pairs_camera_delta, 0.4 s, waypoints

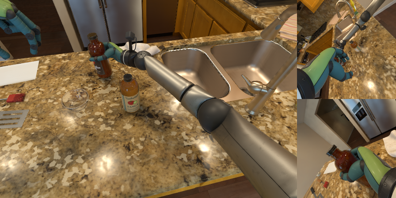R -231 -186 660, -97 25 -2, -21 -76 62, 45, tips 15 13 123, 20 73 125, 4 72 125, -13 76 121, -28 83 109. L -297 -112 365, 0 63 77, -91 33 -27, 43, tips 15 -18 124, 24 -75 125, 6 -76 125, -10 -41 66, -22 -39 59. Head -2 50. Camera 517, 0 -64 -77

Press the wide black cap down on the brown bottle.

R: position x=+0 y=+10 z=+12 rotation rx=+0.2 ry=+0.5 rz=-0.1 grip=-15 thumb thumb_x=+3 thumb_y=+32 thumb_z=-5 index index_x=+0 index_y=-20 index_z=-4 middle middle_x=+1 middle_y=-10 middle_z=-4 ring ring_x=+0 ring_y=-6 ring_z=-1 little little_x=+0 little_y=-2 little_z=+0 | L: position x=-17 y=+13 z=-14 rotation rx=+0.0 ry=-2.5 rz=-3.1 grip=+1 thumb thumb_x=+0 thumb_y=+1 thumb_z=+0 index index_x=+0 index_y=+0 index_z=+0 middle middle_x=+0 middle_y=+0 middle_z=+0 ring ring_x=+0 ring_y=+0 ring_z=+0 little little_x=+1 little_y=+0 little_z=-1
